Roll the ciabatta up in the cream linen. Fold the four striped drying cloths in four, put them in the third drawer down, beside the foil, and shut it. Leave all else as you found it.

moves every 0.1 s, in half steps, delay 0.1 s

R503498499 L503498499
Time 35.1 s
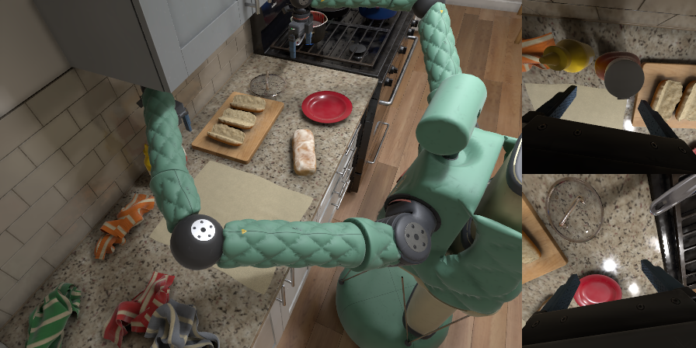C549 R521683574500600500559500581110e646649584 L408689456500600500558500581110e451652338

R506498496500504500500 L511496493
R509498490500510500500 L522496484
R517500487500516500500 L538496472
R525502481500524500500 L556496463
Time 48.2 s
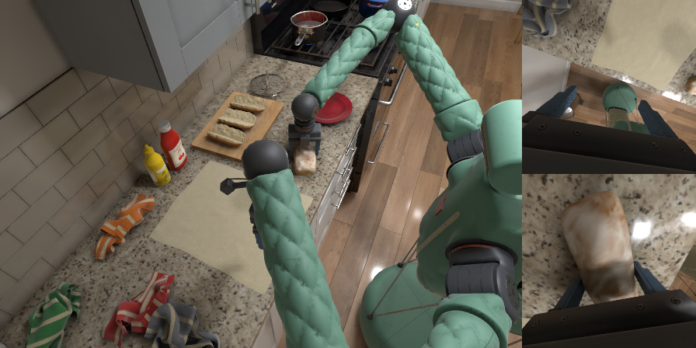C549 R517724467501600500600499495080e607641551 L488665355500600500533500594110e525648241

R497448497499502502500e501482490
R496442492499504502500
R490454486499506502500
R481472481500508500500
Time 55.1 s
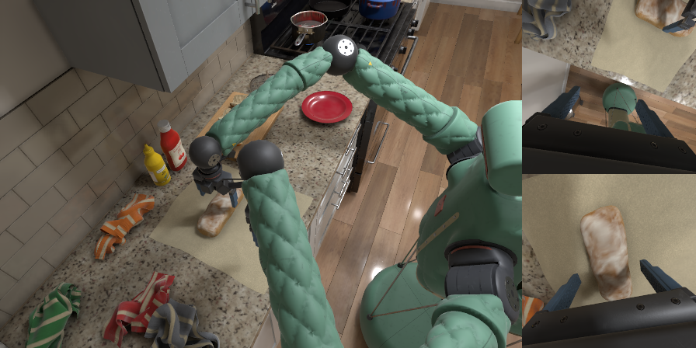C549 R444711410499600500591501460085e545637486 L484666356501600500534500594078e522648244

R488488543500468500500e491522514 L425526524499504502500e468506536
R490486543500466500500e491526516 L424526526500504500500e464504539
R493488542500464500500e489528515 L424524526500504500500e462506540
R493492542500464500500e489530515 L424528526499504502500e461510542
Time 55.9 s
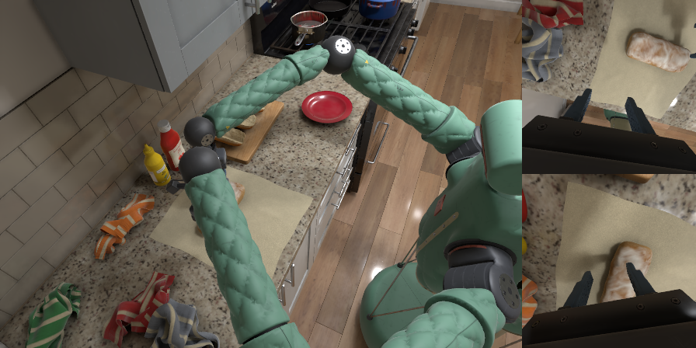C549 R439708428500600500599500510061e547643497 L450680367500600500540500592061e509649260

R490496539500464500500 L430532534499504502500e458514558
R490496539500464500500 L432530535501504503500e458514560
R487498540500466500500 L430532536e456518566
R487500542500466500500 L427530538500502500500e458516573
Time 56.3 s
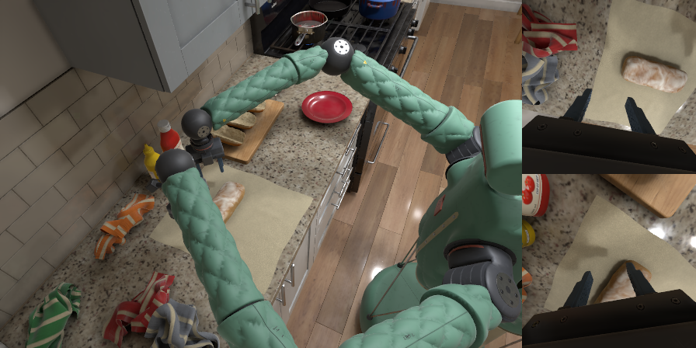C549 R436708436500600500593500536061e546647500 L434687375500600500542500591061e501651271

R484504543500466500500 L424532541499504502500e455520580
R484504543500466500500 L423530543e457522581
R485504541500466500500 L426530541e459524583
R485506541499464502500 L428532540500502500500e460528586
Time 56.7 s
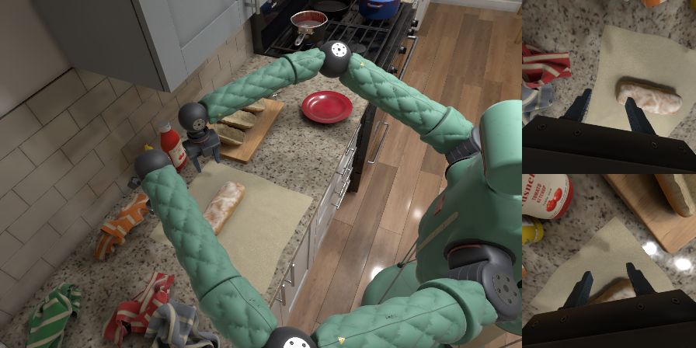C549 R431709446501600500581500559061e546652503 L416695383500600500544500590061e494654286

R486510537499464502500 L431538537e462532585
R487512534500466500500 L439540533501502503500e464536579
R489514528502466501500 L447544529e469540572
R493516523502468501500 L454550525499502502500e472542569
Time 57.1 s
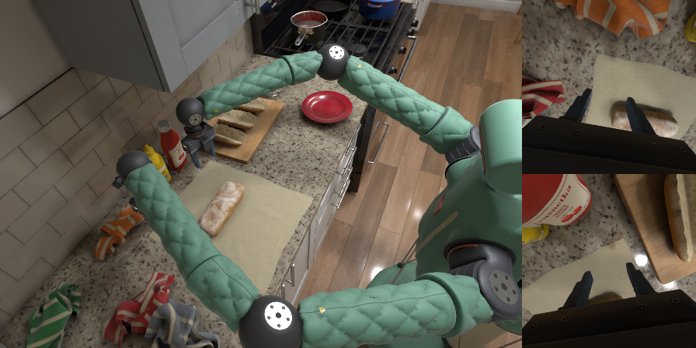C549 R427713454500600500559500581061e545656505 L400706392501600500545500589061e488659300

R495522515500474500500 L467556519499502502500e476542555
R498532512500480500500 L479562514e478546543
R500536506 L489554509e482542530
R501530503 L496544505e484538524
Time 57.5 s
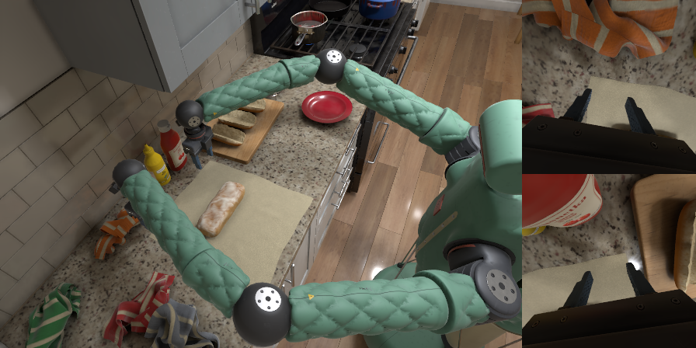C549 R426719457501600500547500588061e544661507 L394718395500600500546500589061e485666305

R502516501 L499520502e488524524
hold
R504496501
L504496501500502500500
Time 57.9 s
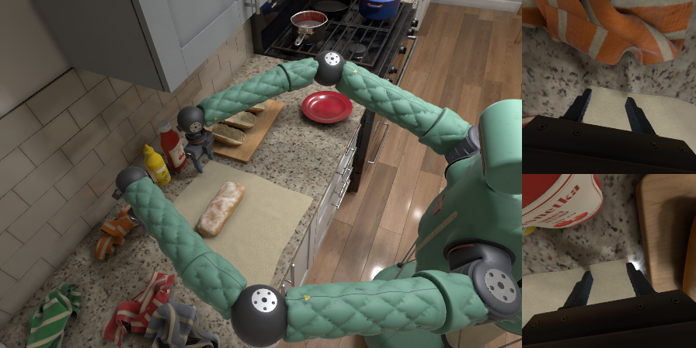C549 R426722457500600500547500588061e544661507 L393722395500600500546500589061e484667305

hold
hold
L504496501
hold
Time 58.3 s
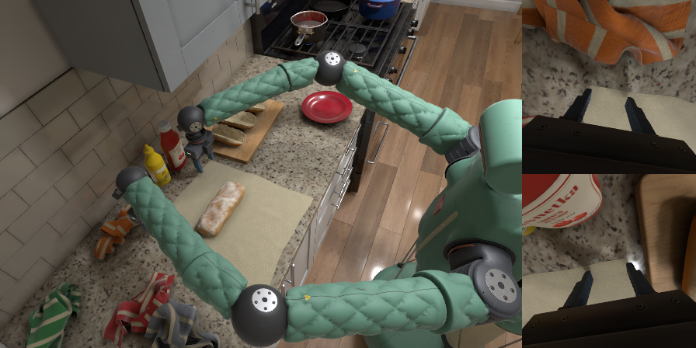C549 R426722457501600500547500588061e543662507 L393723395500600500547500588061e484667305

L504494501
L503494503
R504496501
L504496501
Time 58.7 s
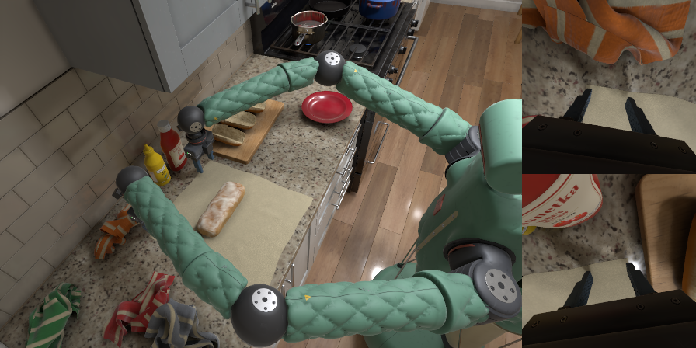C549 R426722457500600500547500588061e543661507 L394722396500600500547500588061e484667305

hold
hold
R503504499 L504502499
R503510497 L505510497
R503514497 L505514497
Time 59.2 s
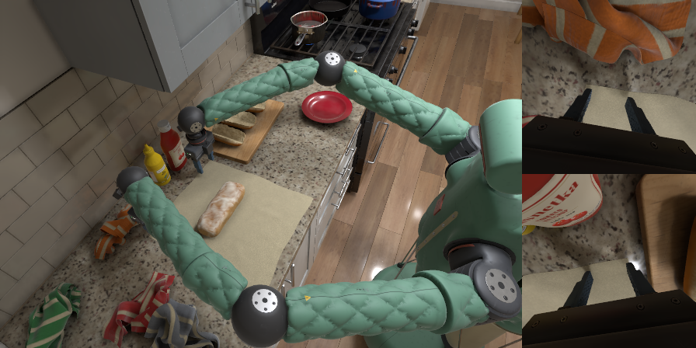C549 R426724456500600500547500588061e543662507 L394724395500600500547500588061e484668305

R503512499499498502500 L505512497500498500500
R504506499 L504504499
hold
hold
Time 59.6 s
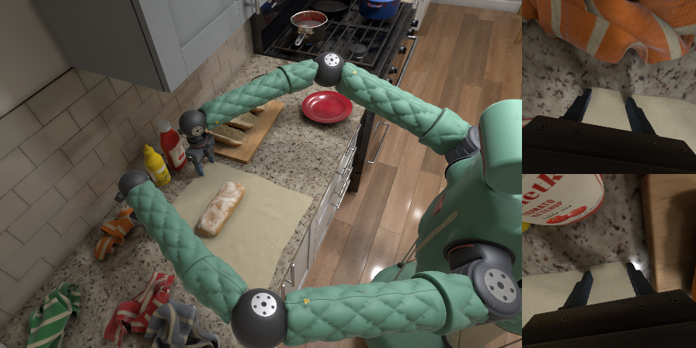C549 R426726456500600500546500589061e543663508 L394726395500600500546500589061e484669304

L504496501
hold
R502498501
L502498501
R502498501
L502496501
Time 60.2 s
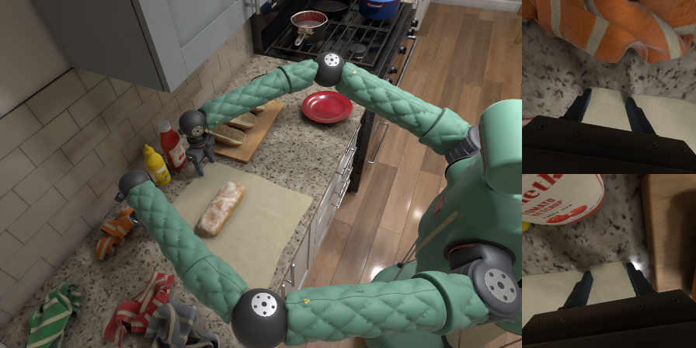C549 R426726456500600500546500589061e543663508 L394726395500600500546500589061e484669304

hold
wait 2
R502500501 L504500501
R502502501 L502502501
R504504501 L502502501
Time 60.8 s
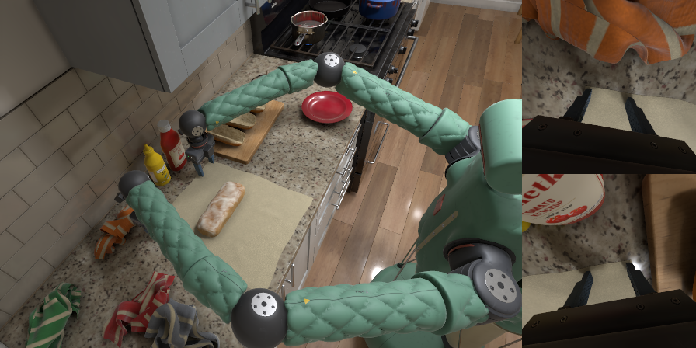C549 R426726456500600500546500589061e543663507 L394726395500600500546500589061e484669304

R504506501 L502504501
hold
hold
R501504503
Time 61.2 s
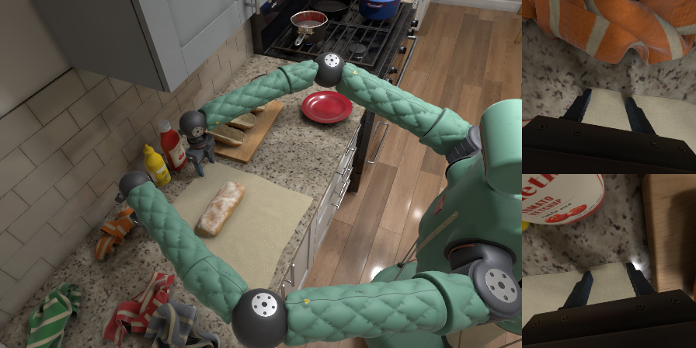C549 R426726456500600500546500589061e543664507 L394726395500600500546500589061e484669304

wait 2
R502504501500500500493 L503504503500500500493
R499504496 L506504508
R495504488 L508504513
R494504486500500500493 L510504514500500500493
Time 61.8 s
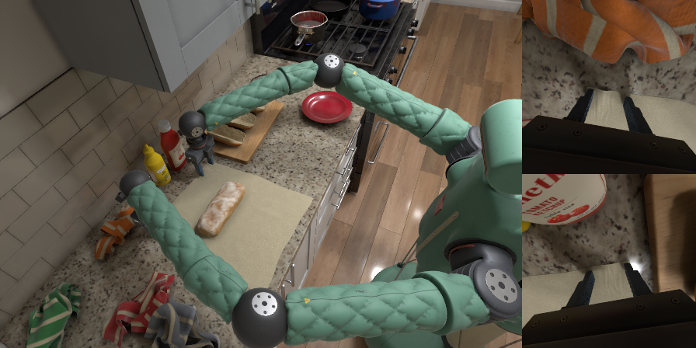C549 R425726455500600500546500589054e542664506 L395726396500600500546500589054e484669305

R494504486 L512504516
R496504486500500500493 L510504516500500500493
R497502489 L510504514
R499502491498500499493 L509504511500500500493
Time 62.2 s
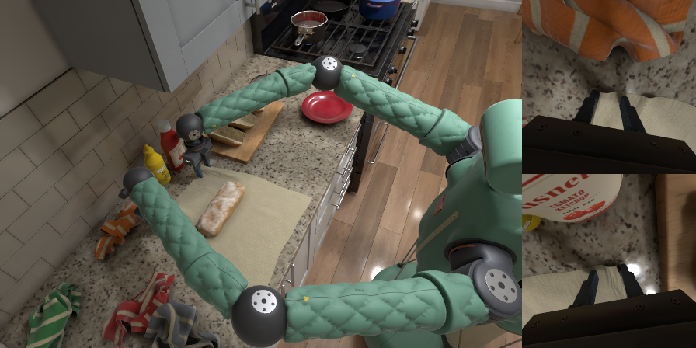C549 R424726452500600500546500589040e540664503 L396726399500600500546500589040e484669306

R499502491 L508504509
R499504496500500500493 L504504506500500500493
hold
R504502499499500502493 L504502501500500500493
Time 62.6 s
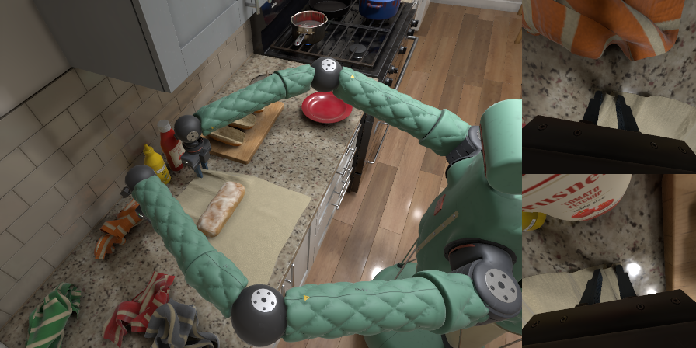C549 R423726451500600500546500589026e540665502 L397726400500600500546500589026e484669306

hold
R502502501500500500493 L502504501498500499493
hold
R502502501500500500495 L502504501500500500495
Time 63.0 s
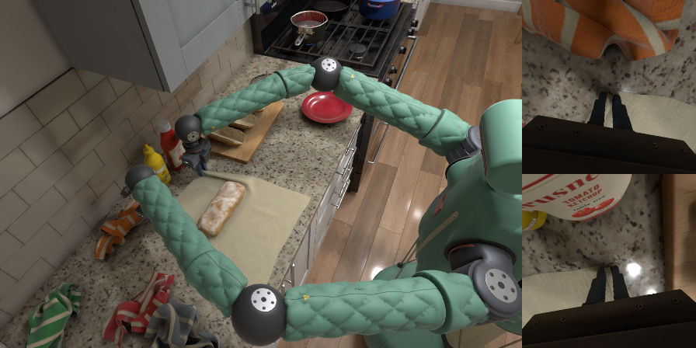C549 R423726450500600500546500589013e540664502 L397726400500600500546500589013e484669306

hold
hold
hold
R504492501501502503496 L504494501501500503496
R506480500504502508500 L506482500504500508500
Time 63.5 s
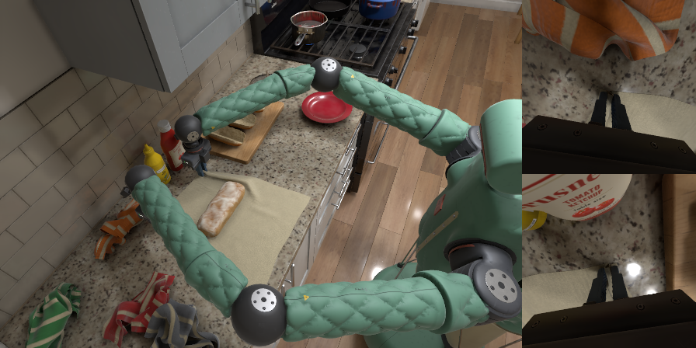C549 R423726451499600500546500589011e540664503 L397726400499600501547500588010e484669306

R511464497506500513500 L509464497506500513500
R519448493507500517500 L515448492507500517497
R523444493509502518500 L521442492508500520500
R526446491508502520500 L525446489511500518500e514486463
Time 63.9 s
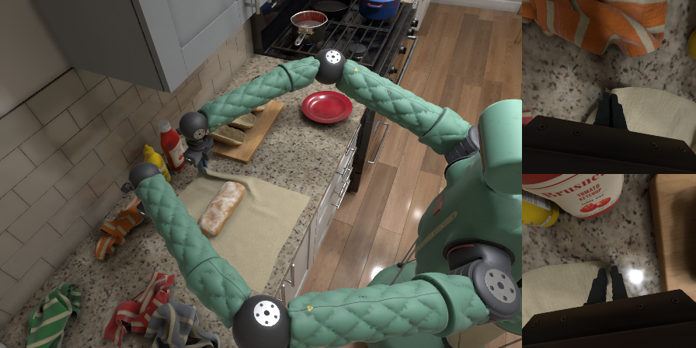C549 R426717449488599506547500588011e545656506 L399717399488599506547501589003e487665296

R529452488508500520500 L527450488511500518500
R531456487509500518500 L532456485511500518500
R537460482511500518500e520464502 L537460482510500520500
R542466480511500518500e522464503 L542464480510500520500
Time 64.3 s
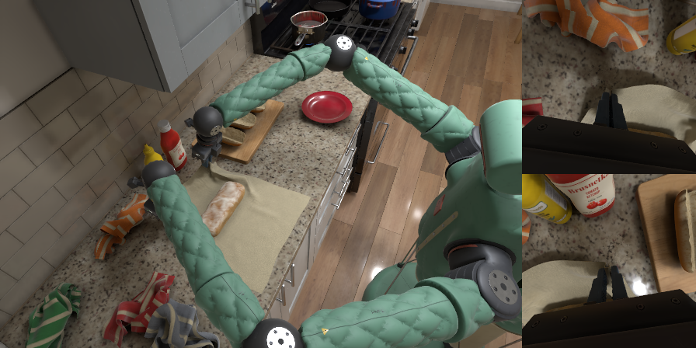C549 R433708446474595514547500588011e553646509 L406708395473595514547500589003e492661282

R545470479508500520500 L545472479509500518500
R547478479508500520500 L547480479509500518500
R547484477509500518500 L548484480509502518500
R547488477509500518500 L549486478509502518500e523512447
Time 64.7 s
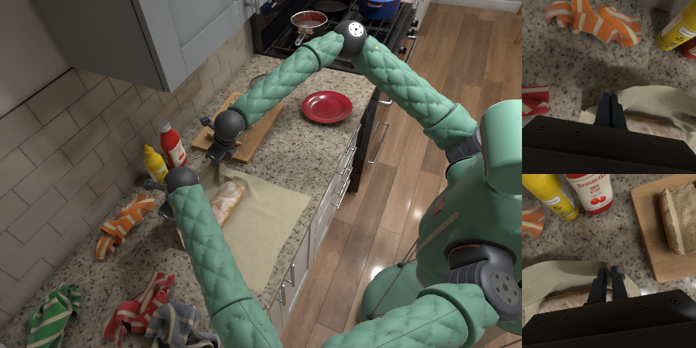C549 R443703440459589522547500588011e560637512 L417703390459588522547500588003e499661268

R547490477509500518500 L548492475511500518500e525510447
R551496479510500520500 L550496476510500520500
R549506478510500520500 L549504478510500520500
R547516477510500520500e503484484 L547514479510500520500
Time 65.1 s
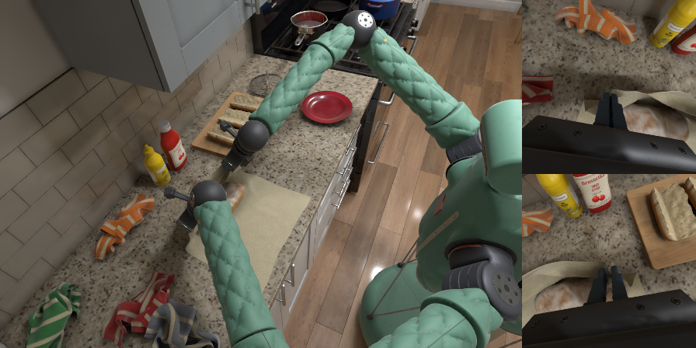C549 R452703436448581527547501588011e565631512 L426703385447580528547500588003e506664254

R543522478509500518500 L542522480511500518500
R540524481509500518500 L537526482509500518500
R534530486509500518500 L534530486509500518500
R531534489508500515500 L531532489508500515500e514530471
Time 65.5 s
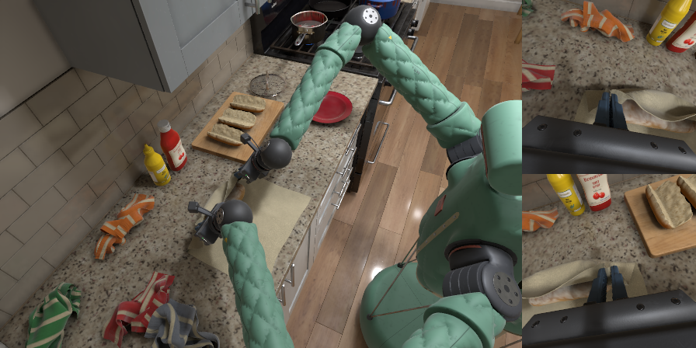C549 R461709431437570533547501588011e566627509 L434709380437570533547500588003e511672243

R522528490506500513500 L522526490506500513500e511520480
R514518494504500508500 L514518494504500508500e504518489
R509508499501500503500 L509508499
L506500502499500502500
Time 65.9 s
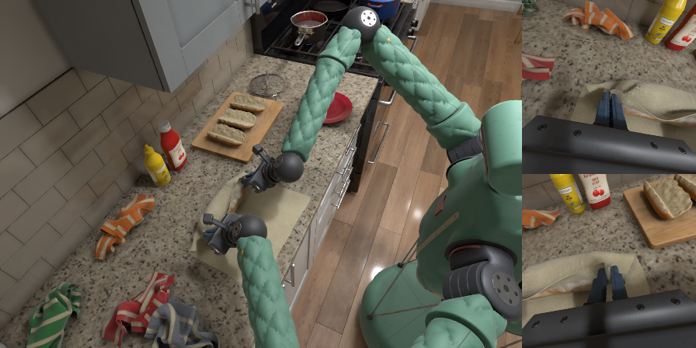C549 R464714429433565535547500588011e565627507 L437714379433565536547500588003e513675240

hold
L502496501
hold
hold
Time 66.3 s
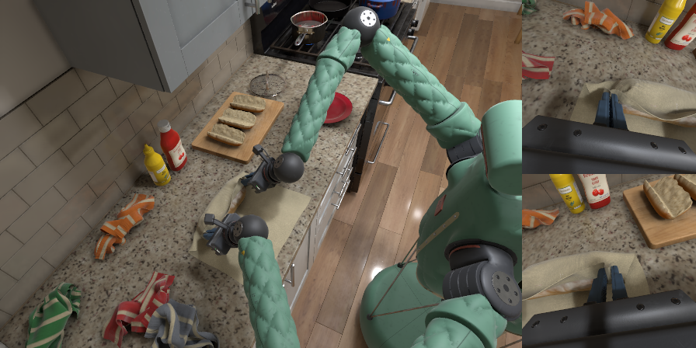C549 R464714429433565535547500588011e565627507 L437714379432564536547500588003e513675239

hold
R504498501499500502500
L504498499
R506500500502500501500 L507498498
R511500497 L509498497
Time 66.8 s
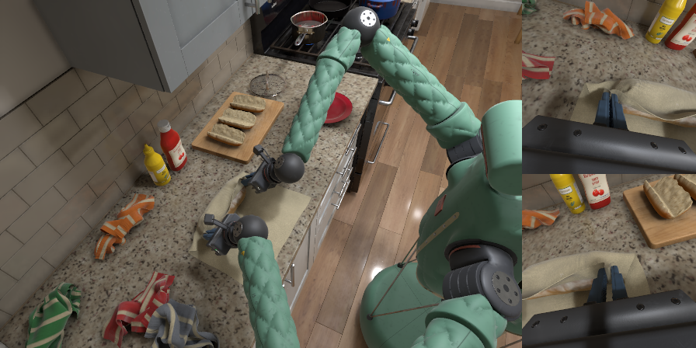C549 R464714429432565535547501588011e564627507 L437714379432564536547500588003e514675239

R516500497 L511500493
R518502497 L513500492
R518502497 L515500492
R516502497 L515500492
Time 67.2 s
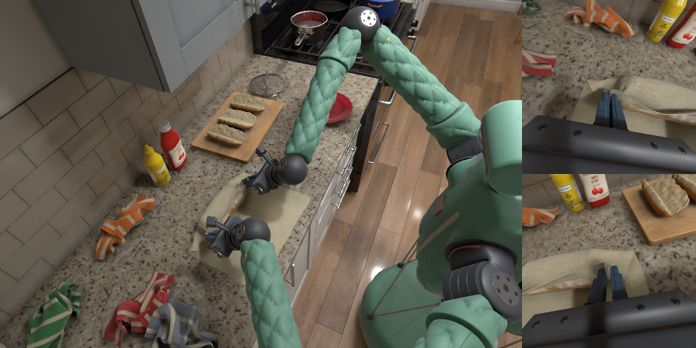C549 R467715428432564536547500588011e565627507 L439715377432564536547500588003e515676237

R511500497 L510500495
R507500498 L507498498
L504498499
hold
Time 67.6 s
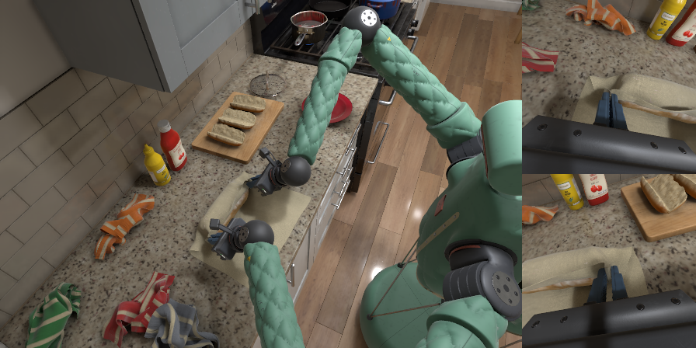C549 R468716428432564536547500588011e565627507 L440716376432564536547500588003e516677236

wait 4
R504496501
hold
hold
hold
R504498501501500503528 L502496501500500500536
hold
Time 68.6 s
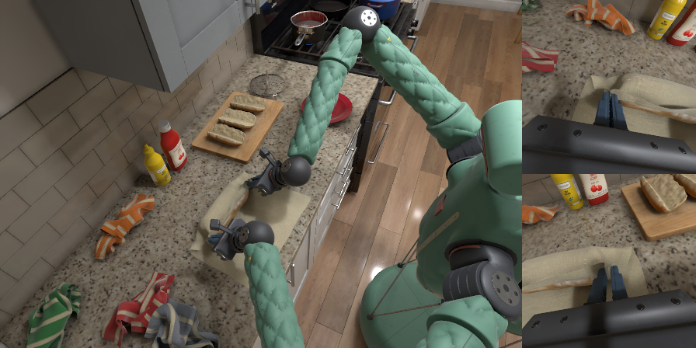C549 R468716428432564536547500588011e565627507 L440716375432564536547500588003e516677236

R504496501500500500500
hold
hold
hold
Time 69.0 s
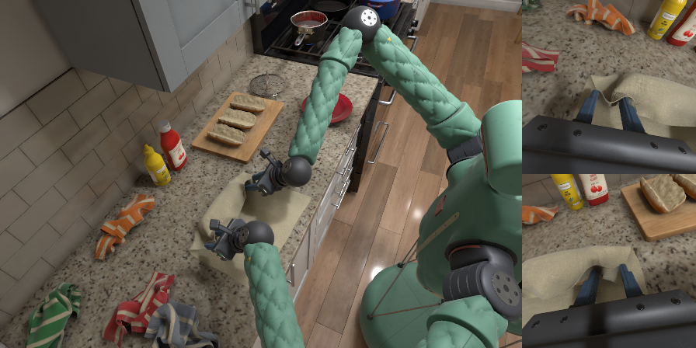C549 R469716428432564536547500588039e565627507 L440716375432564536547500588039e516677236

hold
hold
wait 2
R511494497 L513494498
R521492492499500497500 L523490493499500497500
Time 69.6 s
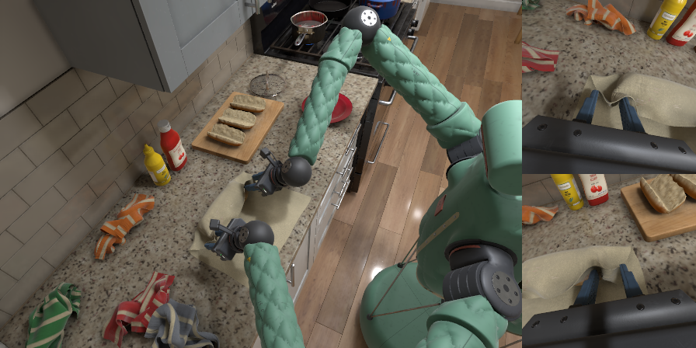C549 R469716428432564536547500588039e565627507 L441716375432564536547500588039e516677235

R535486484497500495500e502492494 L537484484499500496500
R544480481496500494500e506488494 L547480479497502495500
R551476479496500492500 L550478474496500492500
R552476481495500490500 L551476472495500490500e520496483
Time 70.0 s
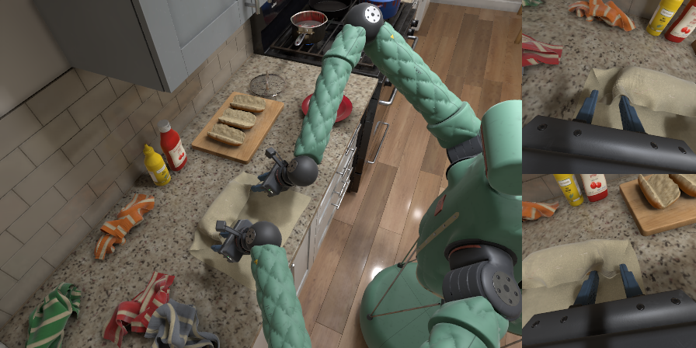C549 R476713424434567535547500588039e568623506 L449713371435567535547500588039e521677231

R553476485495500490500 L545476470495500490500e523494482
R552476489495500490500 L541474471494500492500
R542480493496500492500 L531478474496500492500
R528484497497500495500 L521484481496500494500
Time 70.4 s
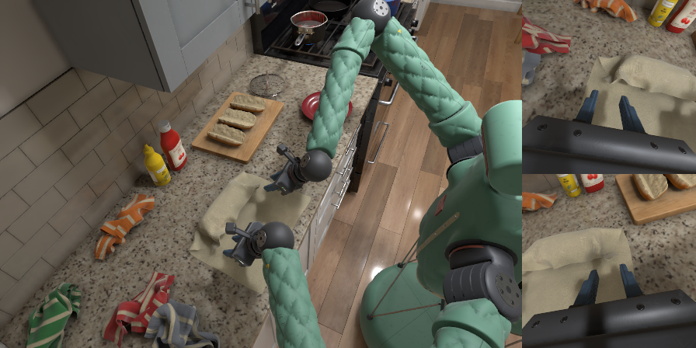C549 R487708421439573532547500588039e573620508 L458708365439573532547500588039e526677226

R515492499 L511492491
hold
hold
hold
